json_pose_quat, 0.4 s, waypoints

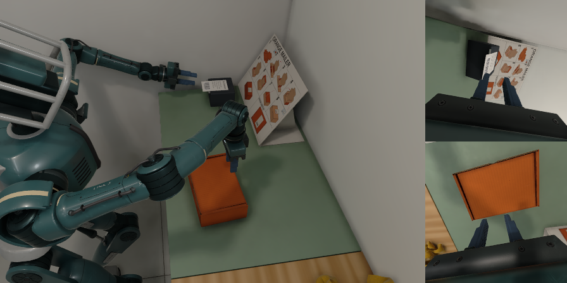R 559 -27 177, 0 0 -100, -5 100 0, 36. L 521 533 119, 96 -7 -25, 25 -3 97, 30. Base. Camera 360 -712 991, 14 69 -71, 98 -19 1
{"right": {"position": [0.559, -0.027, 0.177], "rotation": [0.002, -0.026, 1.000, 0.001], "gripper": 0.036}, "left": {"position": [0.521, 0.533, 0.119], "rotation": [0.447, 0.583, 0.536, 0.417], "gripper": 0.030}, "base": [0.000, 0.000, 0.000]}

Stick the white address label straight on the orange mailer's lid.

{"right": {"position": [0.559, -0.027, 0.176]}, "left": {"position": [0.546, 0.534, 0.080], "rotation": [0.511, 0.528, 0.486, 0.473], "gripper": 0.031}}
